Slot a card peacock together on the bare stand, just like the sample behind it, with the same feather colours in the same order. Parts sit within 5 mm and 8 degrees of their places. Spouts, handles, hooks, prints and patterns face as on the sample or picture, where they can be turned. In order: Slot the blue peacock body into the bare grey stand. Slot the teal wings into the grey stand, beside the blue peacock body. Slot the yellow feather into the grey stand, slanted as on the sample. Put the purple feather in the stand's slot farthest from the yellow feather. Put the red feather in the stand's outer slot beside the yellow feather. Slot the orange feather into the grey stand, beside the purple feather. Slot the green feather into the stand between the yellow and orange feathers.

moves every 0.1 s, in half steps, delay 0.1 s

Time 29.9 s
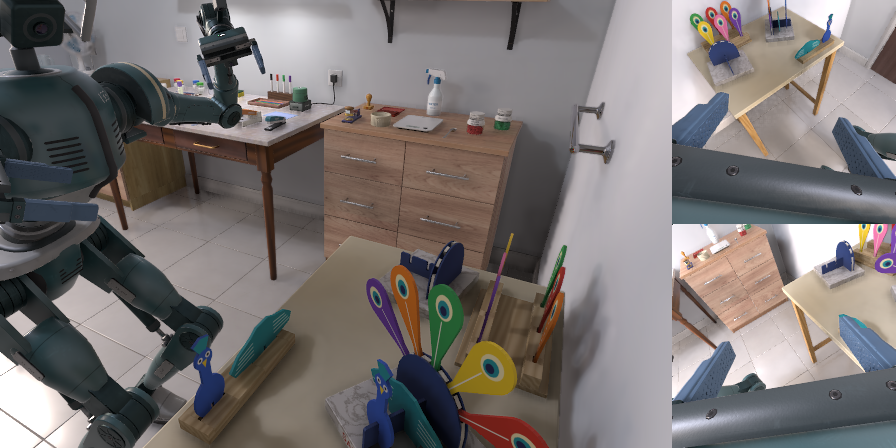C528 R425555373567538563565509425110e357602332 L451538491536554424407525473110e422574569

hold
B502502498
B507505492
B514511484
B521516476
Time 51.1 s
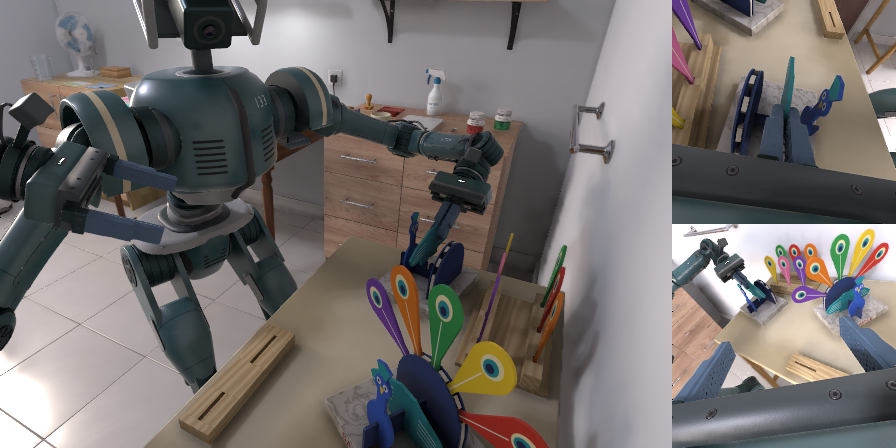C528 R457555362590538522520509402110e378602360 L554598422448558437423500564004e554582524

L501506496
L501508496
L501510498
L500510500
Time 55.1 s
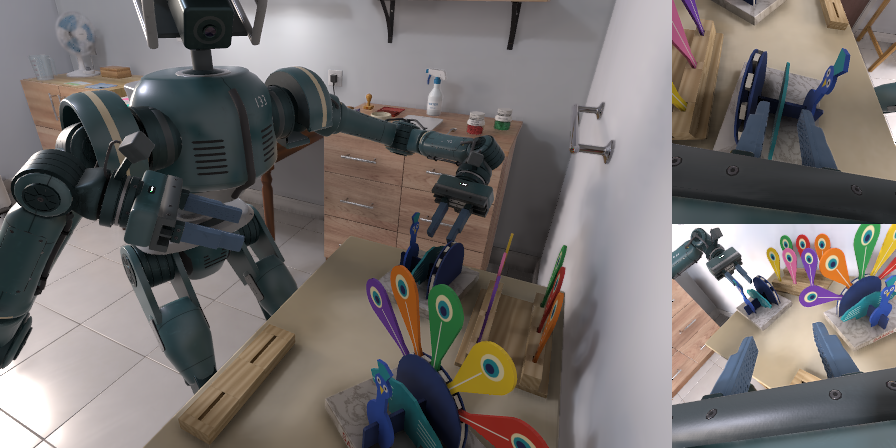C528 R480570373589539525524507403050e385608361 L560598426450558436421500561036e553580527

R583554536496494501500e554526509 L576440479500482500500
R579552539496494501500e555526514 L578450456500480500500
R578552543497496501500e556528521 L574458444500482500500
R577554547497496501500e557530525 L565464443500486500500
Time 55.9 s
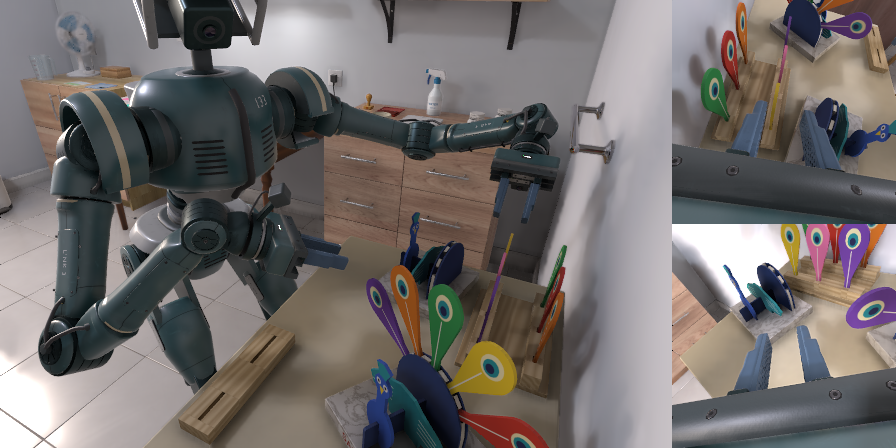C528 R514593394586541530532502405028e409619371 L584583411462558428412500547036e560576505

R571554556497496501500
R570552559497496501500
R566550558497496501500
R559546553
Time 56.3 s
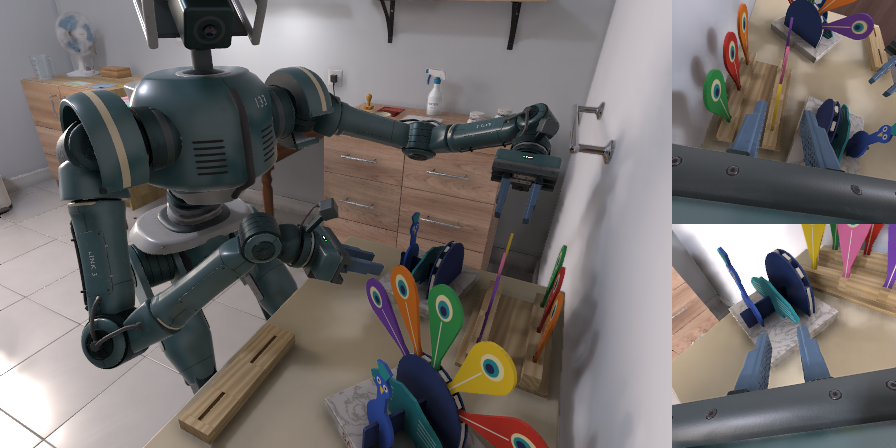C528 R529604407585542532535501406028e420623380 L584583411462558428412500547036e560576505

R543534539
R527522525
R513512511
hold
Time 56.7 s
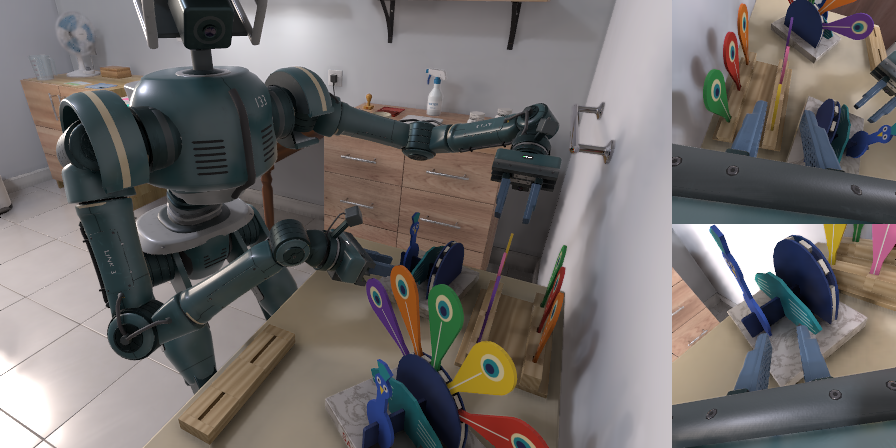C528 R536610413585542532536500407028e424624385 L584583411462558428412500547036e560576505

hold
hold
L498508493
L495516485
R500500500 L488528474
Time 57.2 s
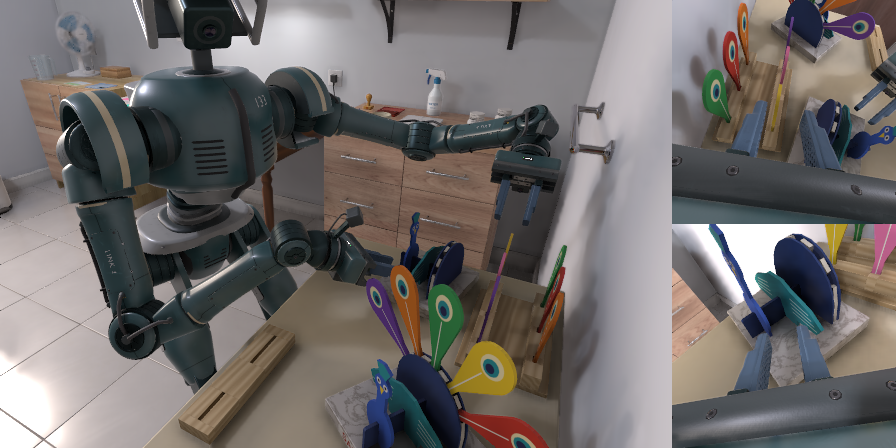C528 R536610413585542532536500407028e424624385 L583585409462558428412500547036e560577505

L484536469
L484536469
L487530472
L490524479
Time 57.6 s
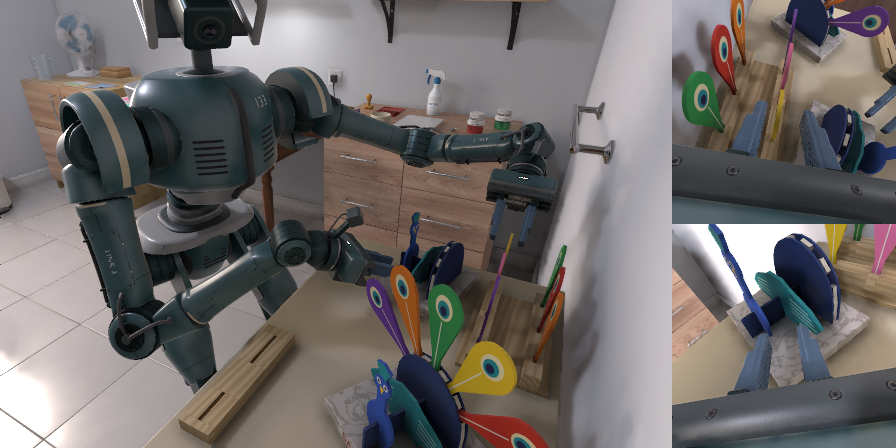C528 R536610413585542532536500407028e424624385 L580592403462558428412500547036e559581501

L495518485
L495512492
L496506494
L499502497
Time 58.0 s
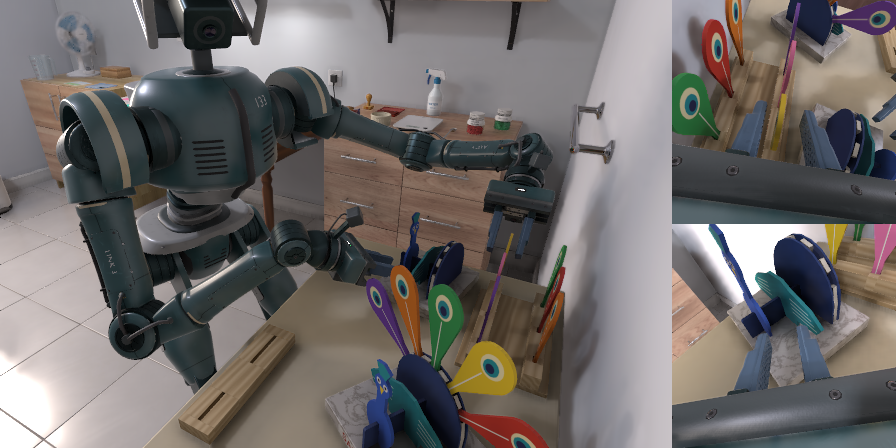C528 R536610414585542532536500407028e424624385 L579595401462558428412500547036e559582500

hold
L502500501500500500464
hold
hold
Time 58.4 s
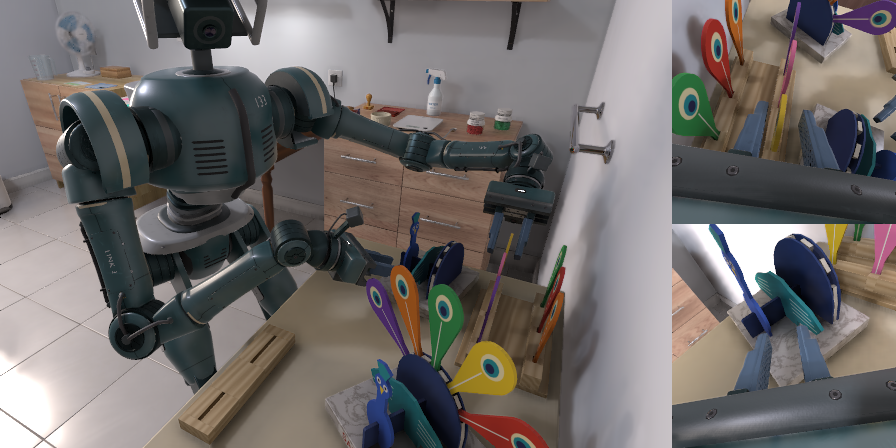C528 R536610414585542532536500407028e424624385 L579595400462558428412500547024e559582500

hold
hold
hold
hold
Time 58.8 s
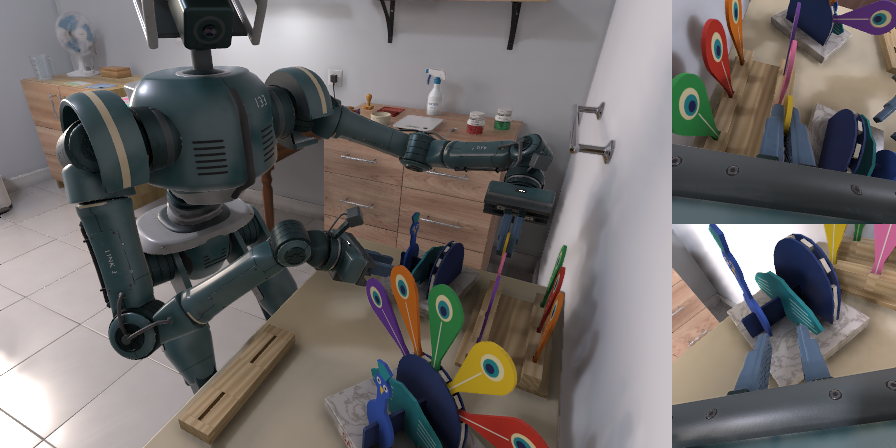C528 R536610414585542532536500407028e424624385 L579595400462558428412500547003e559582500

hold
R500512500 L500494500
R500526500 L500488500
R500528500 L500472500
R502524501 L498456499
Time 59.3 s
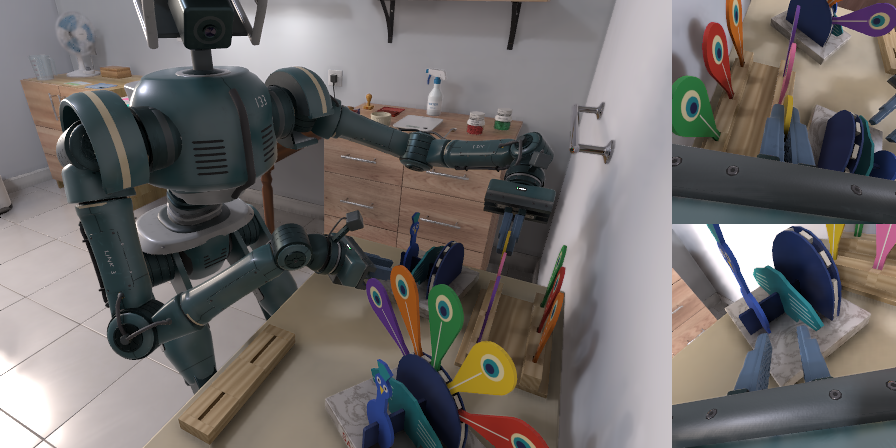C528 R536613414585542532536500407028e422625386 L579593400462558428412500547003e560581499

R502518501 L492436497504502495500
R500514500 L486424493509504493500
R498512499 L466422483517508489500
R500512500 L448428475524512485500
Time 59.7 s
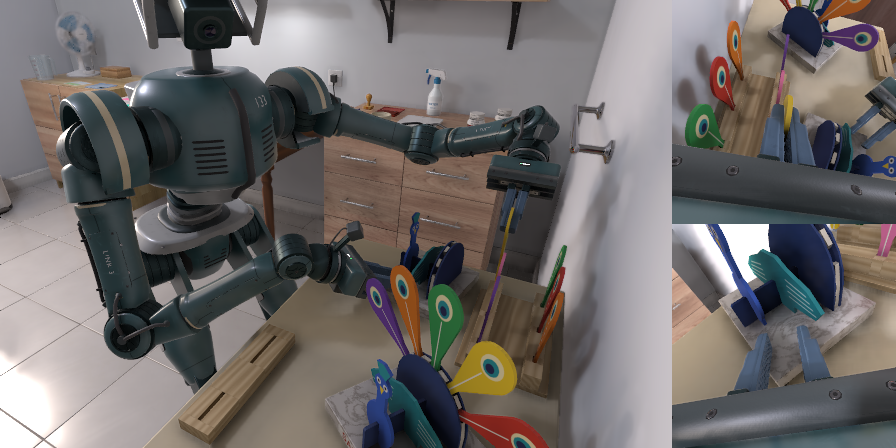C528 R536617414585542532536500407028e421625386 L577581400463562431412501548003e561575497

R500512500 L427446471526512482500
R498518499 L414466473526512482500
Re495504509 L405484480525512484500
L400496487525512484500
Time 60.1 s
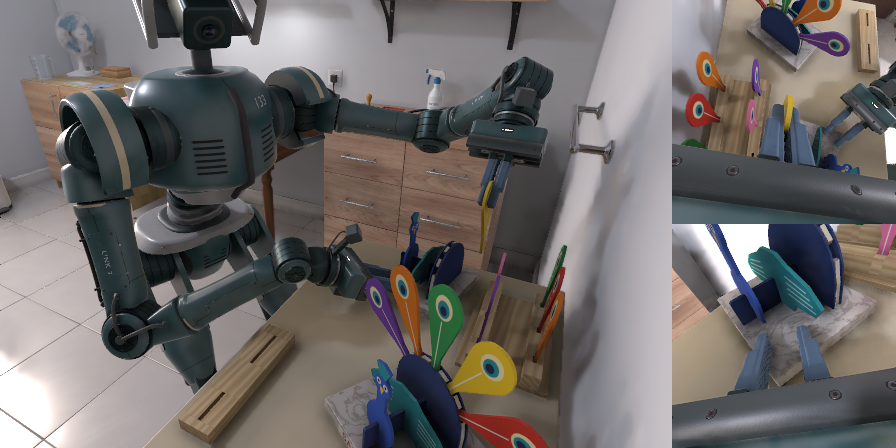C528 R536617414586540533536500407028e420626387 L560568393467580449418502557003e563562482

L404510501524510485500
L415518512522510487500
L446522514514508492500
L476520513505502498500
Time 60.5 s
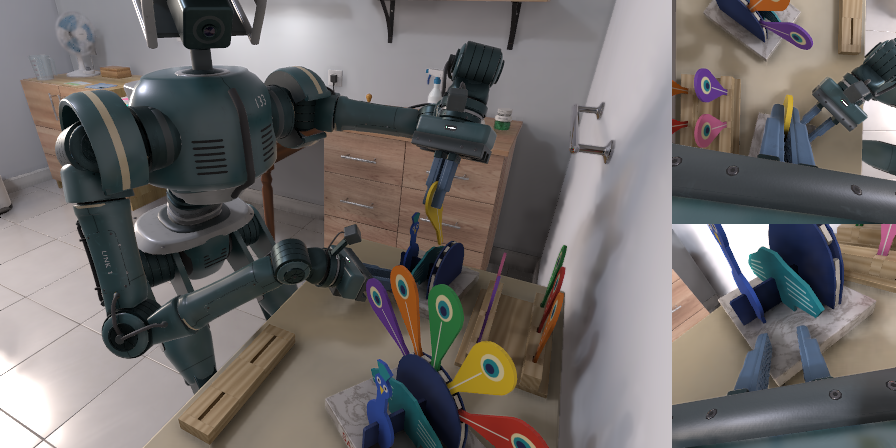C528 R536617414586540533536500407028e420626387 L540570394474590466422501563003e562560476

L494514506502500501500
hold
hold
L502500501
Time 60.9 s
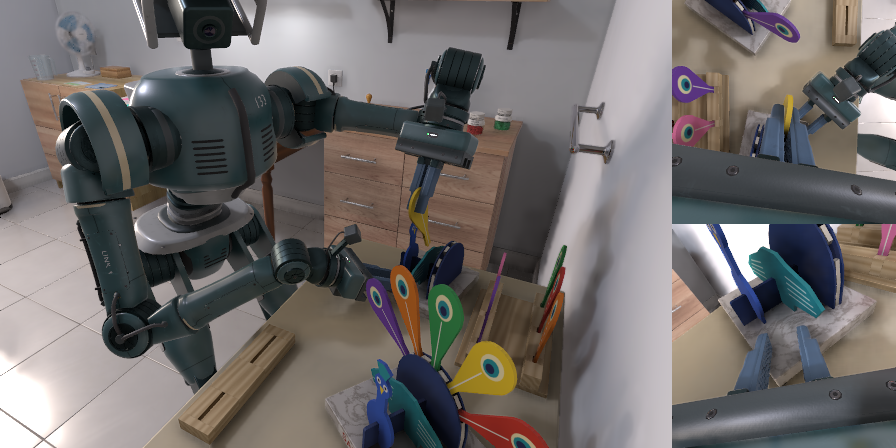C528 R536617414586540533536500407028e420626387 L538572395474591467423501563003e562561477

hold
L504500499
L512502491
L520504486
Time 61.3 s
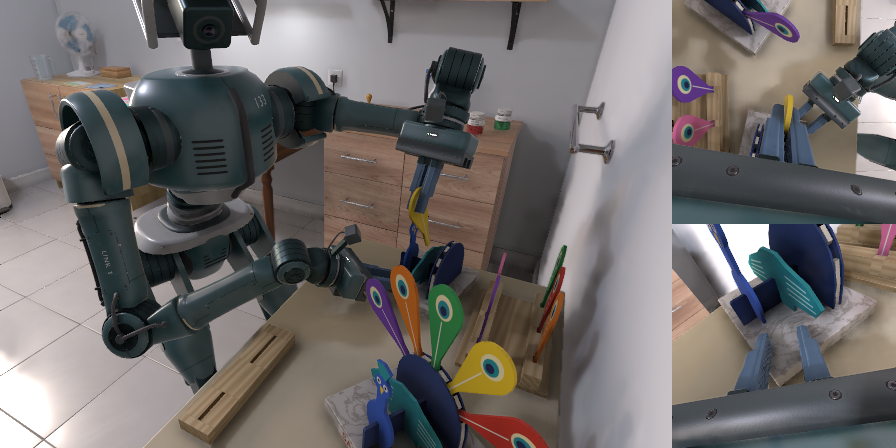C528 R536617414586540533536500407028e420626387 L538572395474591467423501563003e562561477

L523506485
L521506489
L515506493
L510508497
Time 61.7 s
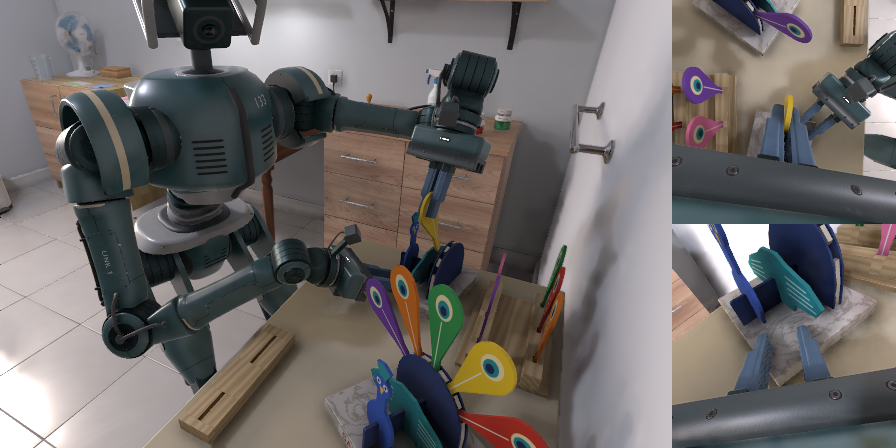C528 R536617414586540533536500407028e420626387 L543573393474591467423500563003e561561475

L506510500
L505510504
L505510504
L505512504
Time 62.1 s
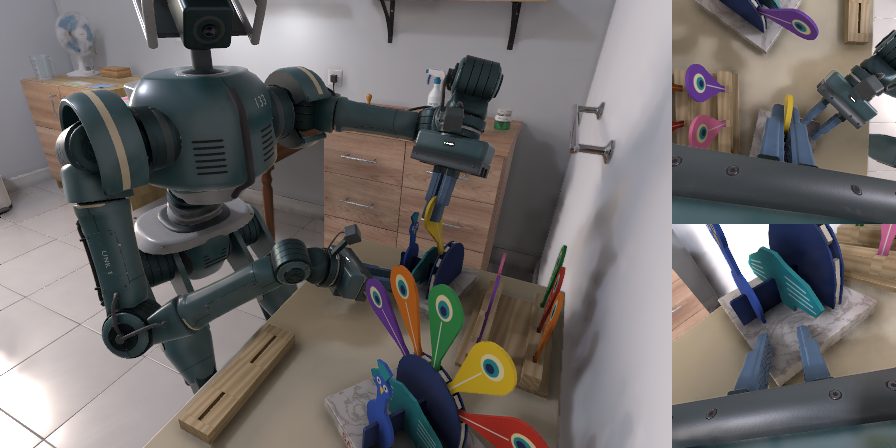C528 R536617414586540533536500407028e420626387 L544575393474591467423501563003e562562477

L507514505
L508518507
L507520509
L507520509
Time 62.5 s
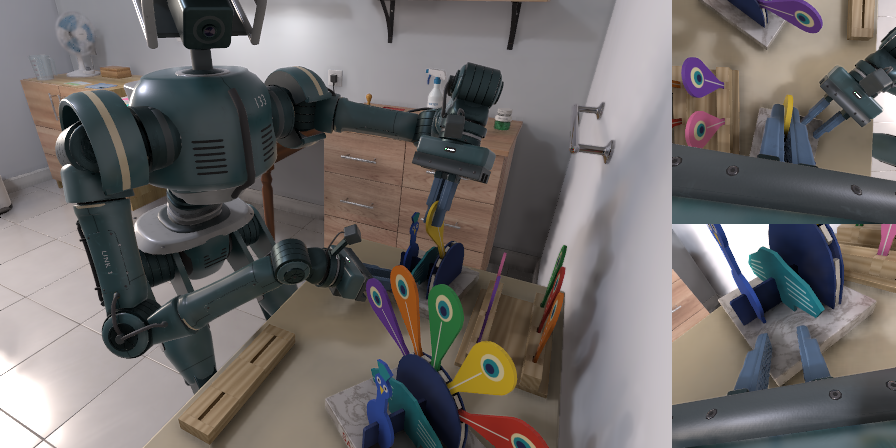C528 R536617414586540533536500407028e420626387 L545579394474591467423501563003e562564479

L508518507
L509516505
L507514505
L505512504
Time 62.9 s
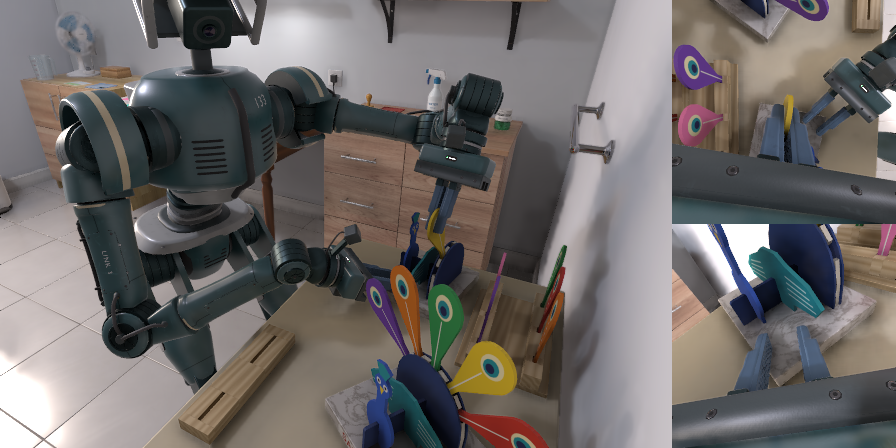C528 R536617414586540533536500407028e420626387 L547582396474591467423501563003e562566481

hold
hold
L503502499500500500500
hold
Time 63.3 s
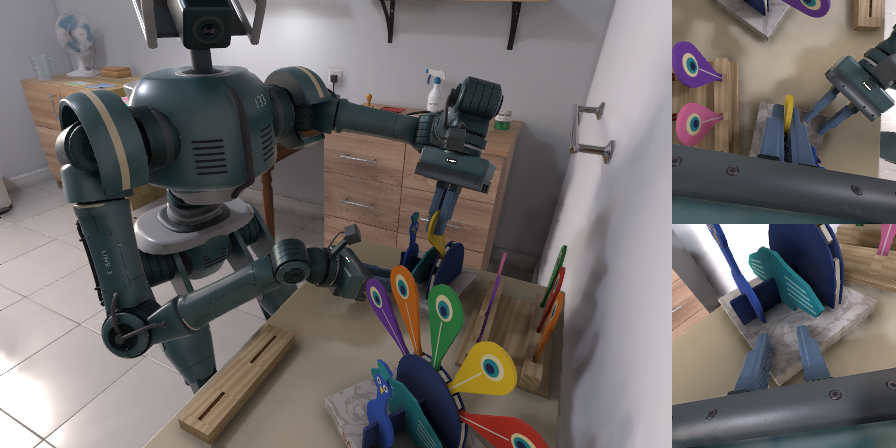C528 R536617414586540533536500407028e420626387 L547583396474591467423501564003e562566482

hold
hold
hold
hold
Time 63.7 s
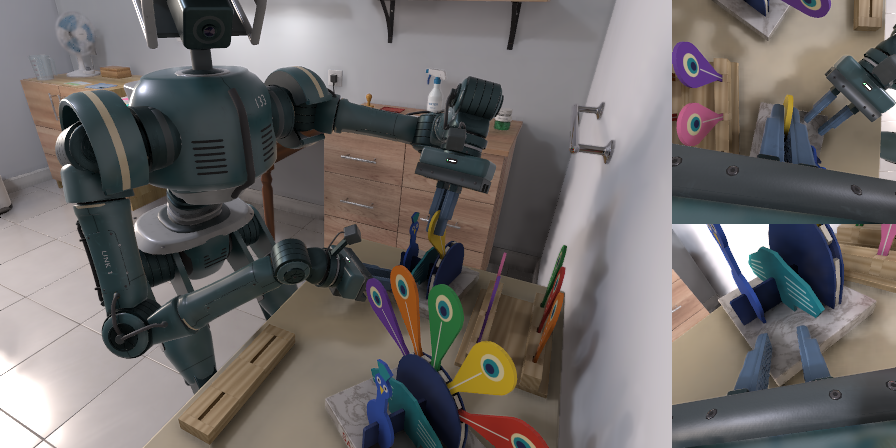C528 R536617414586540533536500407028e420626387 L547583396474591467423501564003e562566482

hold
hold
L500502500500500500513
hold
